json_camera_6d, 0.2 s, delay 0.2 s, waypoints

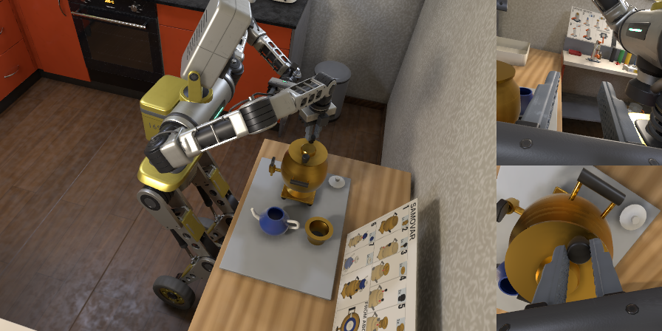R 217 -103 1414, -5 68 73, 90 -29 33, 23. L 96 -232 1494, -36 58 -73, -93 -30 22, 40. Base. Camera 1202, 5 -68 -73
{"right": {"position": [0.217, -0.103, 1.414], "rotation": [-0.439, -0.674, 0.594, 0.897, -0.293, 0.331], "gripper": 0.023}, "left": {"position": [0.096, -0.232, 1.494], "rotation": [0.093, -0.759, -0.644, -0.928, -0.301, 0.221], "gripper": 0.040}, "base": [0.000, 0.000, 0.000]}

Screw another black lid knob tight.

{"right": {"position": [0.217, -0.102, 1.414], "rotation": [0.025, -0.731, 0.682, 0.998, 0.055, 0.022], "gripper": 0.018}, "left": {"position": [0.096, -0.231, 1.494], "rotation": [0.095, -0.761, -0.642, -0.930, -0.298, 0.215], "gripper": 0.040}, "base": [0.000, 0.000, 0.000]}
